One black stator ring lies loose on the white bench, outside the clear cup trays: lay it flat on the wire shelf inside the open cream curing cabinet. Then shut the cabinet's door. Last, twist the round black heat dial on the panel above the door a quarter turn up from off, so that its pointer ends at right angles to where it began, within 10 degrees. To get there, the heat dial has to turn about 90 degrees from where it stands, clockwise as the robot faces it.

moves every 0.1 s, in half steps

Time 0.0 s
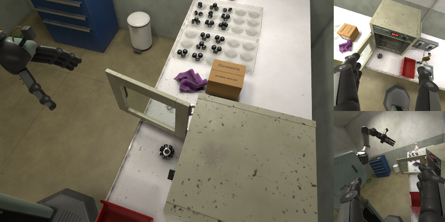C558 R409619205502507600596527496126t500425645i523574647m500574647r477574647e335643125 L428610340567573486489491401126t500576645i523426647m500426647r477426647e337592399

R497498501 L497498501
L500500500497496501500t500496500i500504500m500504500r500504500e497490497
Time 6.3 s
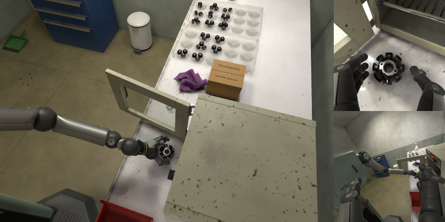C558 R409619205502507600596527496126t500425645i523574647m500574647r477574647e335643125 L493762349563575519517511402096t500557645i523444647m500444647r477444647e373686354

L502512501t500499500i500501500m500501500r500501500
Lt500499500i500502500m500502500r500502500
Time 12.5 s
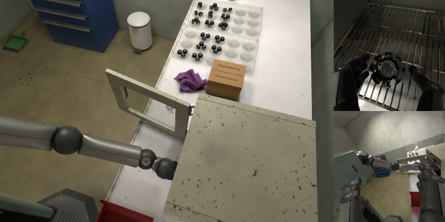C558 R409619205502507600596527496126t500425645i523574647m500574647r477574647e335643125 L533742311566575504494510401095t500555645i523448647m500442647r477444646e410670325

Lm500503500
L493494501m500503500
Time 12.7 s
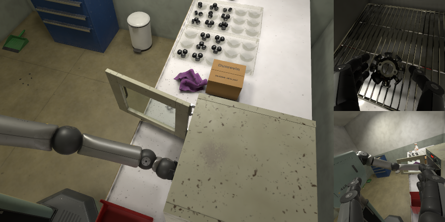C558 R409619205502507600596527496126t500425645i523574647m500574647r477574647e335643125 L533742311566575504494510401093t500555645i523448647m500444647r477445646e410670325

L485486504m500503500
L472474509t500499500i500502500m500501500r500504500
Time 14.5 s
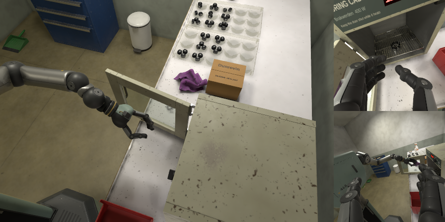C558 R409619205502507600596527496126t500425645i523574647m500574647r477574647e335643125 L476690347579554471449530419022t500522644i523484646m500483646r477483646e348659390

L494404552500512489500t500500501i500498500m500499500r500499500
L496406557500512489500t500491497i500504498m500505498r500504498
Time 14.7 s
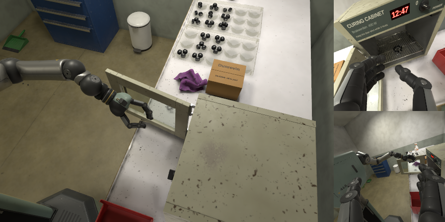C558 R409619205502507600596527496126t500425645i523574647m500574647r477574647e335643125 L476679353579551467447532422022t500522645i523483646m500482646r477483646e346656391

L500414568500510489500t500499500i500499500m500499500r500499500
L507426578501508492500t500497499i500501500m500501500r500501500e508468517
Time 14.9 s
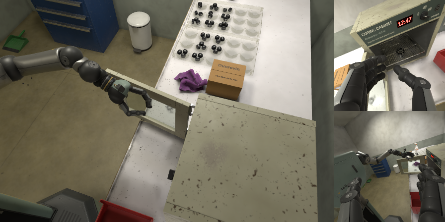C558 R409619205502507600596527496126t500425645i523574647m500574647r477574647e335643125 L476670361580548464445534424017t500519643i523484645m500484646r477484646e346654392

L516442588500508496500t500502501i500497501m500497501r500497501e520460518
L523460596501506498500t500501501i500498501r500498501e529456518
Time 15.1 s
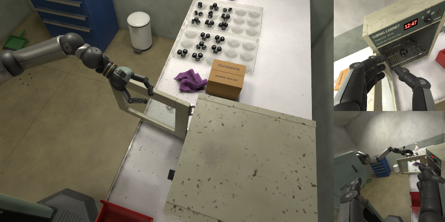C558 R409619205502507600596527496126t500425645i523574647m500574647r477574647e335643125 L478665371580547462444535425019t500519644i523483646m500483646r477483646e348650394

L529476603e537454516
L531490602502500501500e542452514
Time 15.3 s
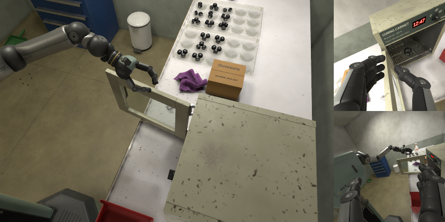C558 R409619205502507600596527496126t500425645i523574647m500574647r477574647e335643125 L482663382579547462443535426021t500520644i523482646m500482646r477482647e351645396

L533494602501500503500e552444512
L533496602503498503500e557436510
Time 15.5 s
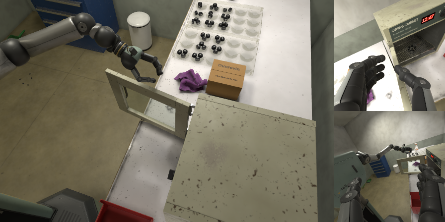C558 R409619205502507600596527496126t500425645i523574647m500574647r477574647e335643125 L486663393578548461442535426021t500520645i523482647m500482646r477482647e357639398

L532496604503498503500e561426505
L530508599503498503500e568424500
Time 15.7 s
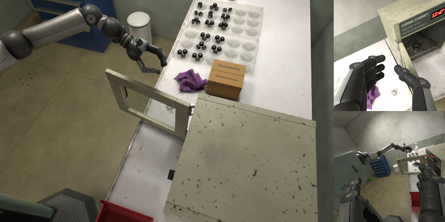C558 R409619205502507600596527496126t500425645i523574647m500574647r477574647e335643125 L490663405578550462442535427021t500520645i523482647m500482646r477482647e363631398

L526532588504498506500e569424492
L517558569506498507500e556438488
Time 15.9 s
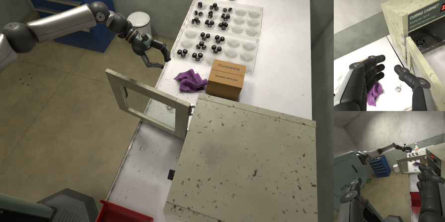C558 R409619205502507600596527496126t500425645i523574647m500574647r477574647e335643125 L493668414577552463441534427021t500520645i523482647m500482646r477482647e371622397

L504584535507498510500
L493594501505498509500
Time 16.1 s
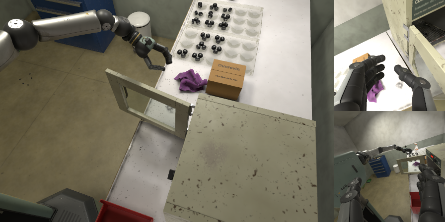C558 R409619205502507600596527496126t500425645i523574647m500574647r477574647e335643125 L494678416575556464440534428021t500520645i523482647m500482646r477482647e375618396

L484588482503498508500
L478568471502498505500
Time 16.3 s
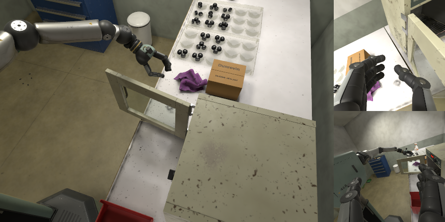C558 R409619205502507600596527496126t500425645i523574647m500574647r477574647e335643125 L492687414573559464439533428021t500520645i523482647m500482646r477482647e376618396

L473538457
L466514448498498499500
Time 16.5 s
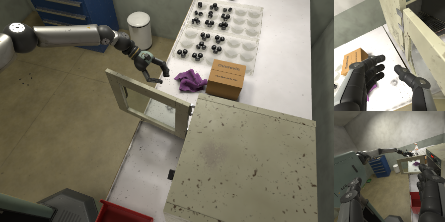C558 R409619205502507600596527496126t500425645i523574647m500574647r477574647e335643125 L490691410573558465439533428021t500520645i523482647m500482646r477482647e372622397

L461502441
L459498440496500500500
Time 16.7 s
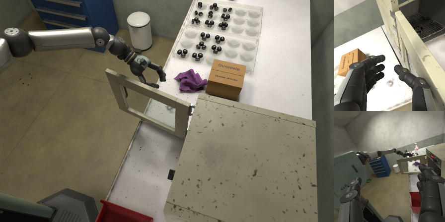C558 R409619205502507600596527496126t500425645i523574647m500574647r477574647e335643125 L486691404574558465440533427020t500519644i523482647m500482646r477482647e365628398

L458498437493500501500
L460496432493498501500
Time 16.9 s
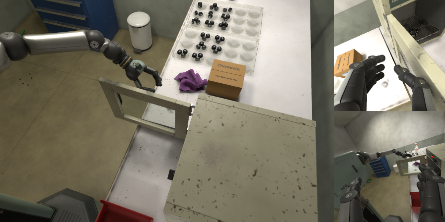C558 R409619205502507600596527496126t500425645i523574647m500574647r477574647e335643125 L481691397573557464440530426020t500519644i523482647m500482646r477482647e358633399

L466496428494498499500
L471498423492498499500
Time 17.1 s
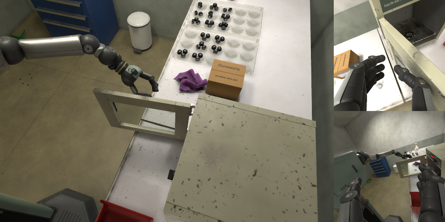C558 R409619205502507600596527496126t500425645i523574647m500574647r477574647e335643125 L478691389574556463441528425020t500519644i523482647m500482646r477482647e352638399

L474498421491498500500e463524494
L476498417489498500500
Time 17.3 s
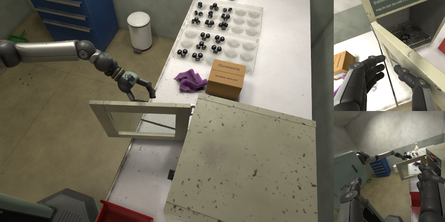C558 R409619205502507600596527496126t500425645i523574647m500574647r477574647e335643125 L476691380574555462442526423020t500520644i523482647m500482646r477482647e348641398

L474498416489498500500
L472498415491498500500
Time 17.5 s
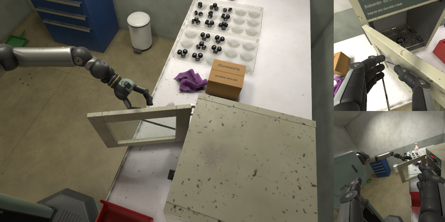C558 R409619205502507600596527496126t500425645i523574647m500574647r477574647e335643125 L473691371575554461442523421020t500519644i523482647m500482646r477482647e344644397

L474496416491498500500e477520492
L478498416491498500500
